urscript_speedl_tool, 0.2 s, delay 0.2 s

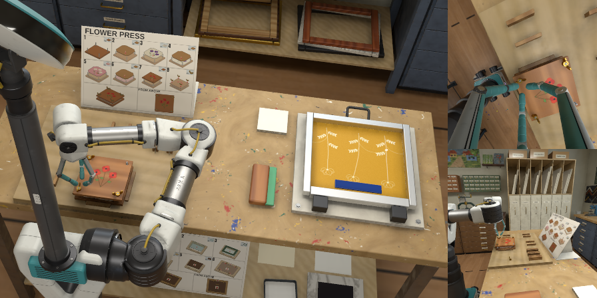R -367 1588 1112, 0 100 -1, 86 0 51, 18, tips 0 -16 199, 13 9 200, -13 7 199. Base. Camera 1695, 4 78 62, 100 -6 0

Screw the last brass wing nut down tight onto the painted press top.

speedl(in_tool([-0.165, 0.157, 0.004, -0.01, 0.01, -2.09]), a=5)
rq_move(228)
set_thumb([0.000, 0.000, 0.000])
set_index([0.000, 0.000, 0.000])
set_middle([0.000, 0.000, 0.000])
set_base([0.000, 0.000, 0.00])
